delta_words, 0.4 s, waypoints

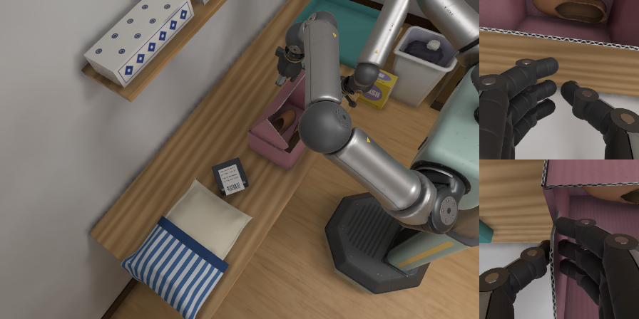R 193 1078 796, -43 78 46, -63 11 -77, 0, tips 0 -11 144, 23 5 146, 0 5 147, -23 5 146. L 46 856 699, -14 96 26, -60 12 -79, 3, tips 0 11 144, 23 -10 146, 0 -10 146, -23 -10 146. Base. Camera 1276, -11 90 43, 99 12 0

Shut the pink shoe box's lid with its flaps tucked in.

R down 1 away 1 tipaway 0t500516492i500493497m500493496r500493497 L right 7 down 30 away 14 tipaway 1 cw 2 tipright 6 open 3t500502501i500499500m500499500r500498500 B500500500
